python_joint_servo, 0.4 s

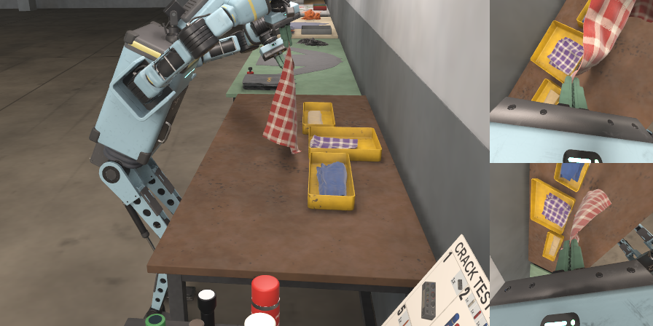R joints 155 33 -95 66 -59 99 94, 553 -204 445, 18 28 -94, -77 -56 -31, 2. L joints 126 35 -74 109 81 -79 3, 539 69 300, 51 -35 -79, -85 -36 -39, 2. Torso joints 417. Base. Camera 617 -1960 701, -11 92 -37, 99 12 -1
right.servo_j([2.707, 0.572, -1.654, 1.159, -1.023, 1.733, 1.634])
right.gripper.move(0.002)
left.servo_j([2.202, 0.609, -1.284, 1.899, 1.409, -1.386, 0.044])
left.gripper.move(0.002)
torso.move(0.417)
base.move(0.000, 0.000, 0.000)

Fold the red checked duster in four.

right.servo_j([2.659, 0.655, -1.640, 1.241, -0.976, 1.599, 1.842])
right.gripper.move(0.000)
left.servo_j([2.309, 0.551, -1.283, 1.699, 1.543, -1.574, -0.216])
left.gripper.move(0.000)
